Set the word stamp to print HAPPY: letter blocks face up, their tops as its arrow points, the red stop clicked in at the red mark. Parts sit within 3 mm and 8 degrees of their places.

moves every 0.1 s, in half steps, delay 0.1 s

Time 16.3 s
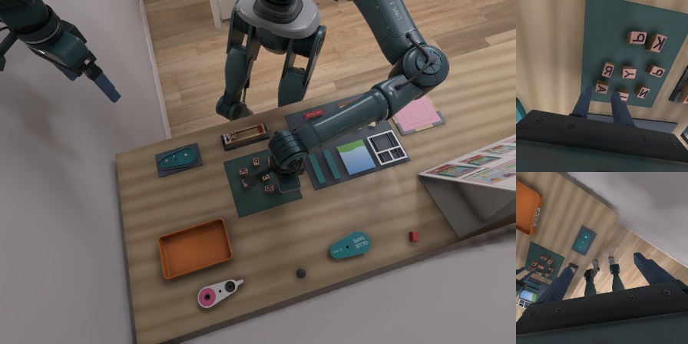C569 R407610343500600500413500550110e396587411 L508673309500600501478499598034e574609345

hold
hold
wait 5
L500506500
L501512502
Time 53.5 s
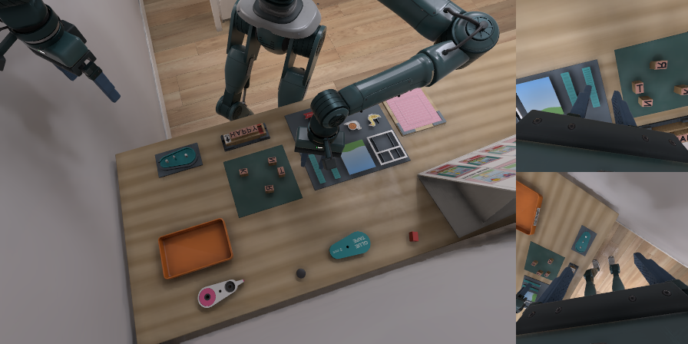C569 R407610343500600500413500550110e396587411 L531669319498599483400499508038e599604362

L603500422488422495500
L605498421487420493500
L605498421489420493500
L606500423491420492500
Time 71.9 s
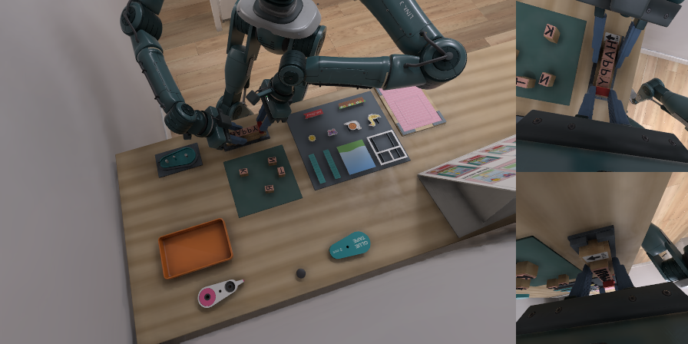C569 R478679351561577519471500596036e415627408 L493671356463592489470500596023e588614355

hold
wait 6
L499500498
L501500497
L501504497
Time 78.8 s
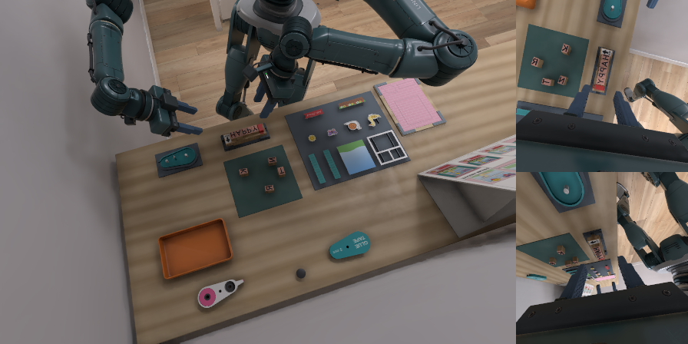C569 R451652347561577519471500596056e401612410 L493650356464592489471500596044e588607353

hold
hold
hold
hold
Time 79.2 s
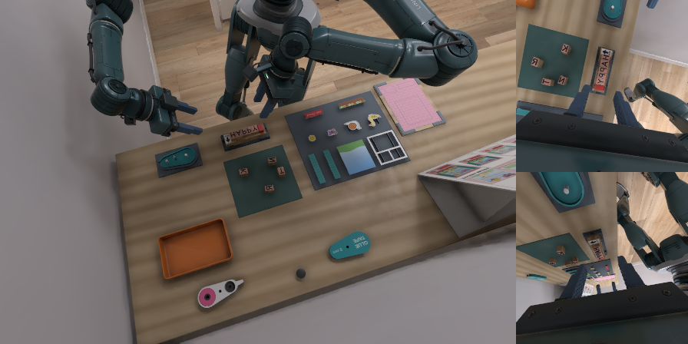C569 R451652347561577519471500596056e401612410 L493650356464592489471500596044e588607353

hold
hold
hold
hold
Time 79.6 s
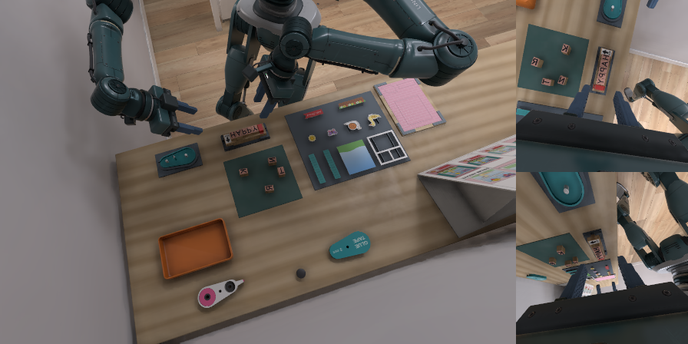C569 R451652347561577519471500596056e401612410 L493650356464592489471500596044e588607353

done
